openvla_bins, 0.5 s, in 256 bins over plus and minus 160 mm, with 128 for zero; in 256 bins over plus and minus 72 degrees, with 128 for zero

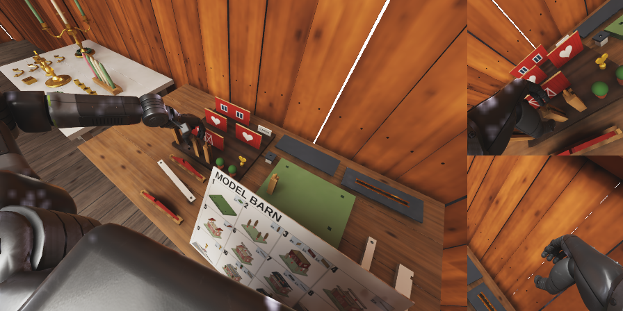R 499 -49 207, 11 15 98, 18 -98 12, 40, tips 15 20 124, 21 74 125, 4 74 125, -12 75 122, -27 77 109. L -149 -63 696, 0 62 78, -60 63 -50, 36, tips 14 -21 124, 24 -72 125, 6 -72 126, -10 -40 66, -21 -39 59. Base. Head 22 51. Camera 1426, 0 -62 -79

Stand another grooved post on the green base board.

128 128 128 128 128 128 106 128 128 128 128 128 128 128 128 128 128 128 128 128 128 128 128 131 131 128 128 128 77 129 121 129 126 132 129 126 131 129 128 128 128 128 128 128 128 128 128 128 128
